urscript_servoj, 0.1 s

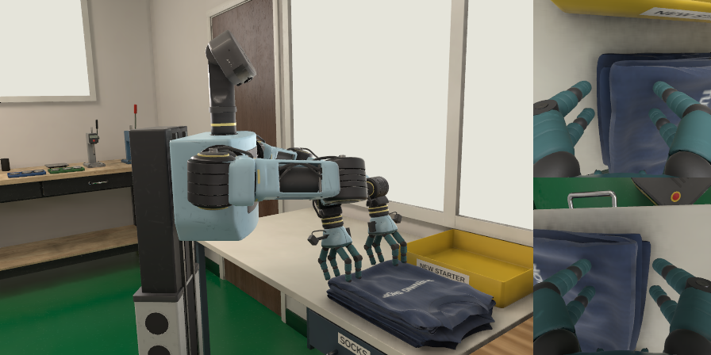R joints 87 -17 -109 82 -98 85 152, 346 115 71, 16 -20 -97, -60 76 -26, 69, tips 19 -42 131, 19 42 131, -19 42 131, -19 -42 131. L joints 68 60 -83 103 -102 65 -8, 493 229 72, 16 -21 -97, 60 -76 26, 69, tips 19 43 131, 19 -43 131, -19 -43 131, -19 42 131. Torso joints 714. Base. Camera 241 -998 532, -9 98 -16, 100 8 -3
servoj([1.5170, -0.2903, -1.8965, 1.4244, -1.7092, 1.4851, 2.6565]) # right
rq_move(99) # right
set_thumb([0.019, -0.042, 0.131]) # right
set_index([0.019, 0.042, 0.131]) # right
set_middle([-0.019, 0.042, 0.131]) # right
set_ring([-0.019, -0.042, 0.131]) # right
servoj([1.1823, 1.0469, -1.4530, 1.8037, -1.7727, 1.1423, -0.1465]) # left
rq_move(97) # left
set_thumb([0.019, 0.043, 0.131]) # left
set_index([0.019, -0.043, 0.131]) # left
set_middle([-0.019, -0.043, 0.131]) # left
set_ring([-0.019, 0.042, 0.131]) # left
set_torso([0.714])
set_base([0.000, 0.000, 0.0000])

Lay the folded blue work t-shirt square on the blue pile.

servoj([1.5136, -0.3080, -1.8942, 1.4132, -1.7078, 1.4885, 2.6625]) # right
rq_move(97) # right
set_thumb([0.019, -0.043, 0.131]) # right
set_index([0.019, 0.043, 0.131]) # right
set_middle([-0.019, 0.043, 0.131]) # right
servoj([1.1814, 1.0638, -1.4539, 1.8178, -1.7759, 1.1458, -0.1476]) # left
set_base([0.000, 0.000, 0.0001])
